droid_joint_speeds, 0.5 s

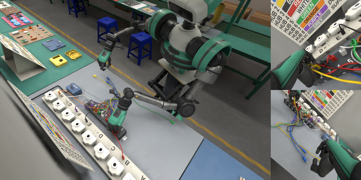R joints 0 65 0 125 62 -63 7, 432 -279 94, -1 0 -100, 90 43 -1, 8, tips 18 30 106, 18 63 107, 6 43 74, -10 40 66, -22 39 59. L joints 36 14 -34 93 -11 -89 49, 581 156 47, 7 16 -98, -92 -37 -12, 0, tips 17 -35 107, 19 -53 110, 6 -45 63, -10 -43 56, -22 -42 51. Torso joints 273. Base. Camera 721 516 796, -39 -55 -74, -85 52 6

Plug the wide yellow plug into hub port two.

[0.03, -0.01, -0.03, -0.01, 0.00, -0.01, 0.00, 0.92, 0.000, 0.000, 0.000, 0.000, 0.000, 0.000, 0.000, 0.000, 0.000, 0.000, 0.000, 0.000, 0.000, 0.000, 0.000, -0.02, 0.00, -0.01, -0.05, -0.02, 0.06, 0.02, 1.00, 0.000, 0.000, 0.000, 0.000, 0.000, 0.000, 0.000, 0.000, 0.000, 0.000, 0.000, 0.000, 0.000, 0.000, 0.000, 0.000, 0.000, 0.000, 0.000]
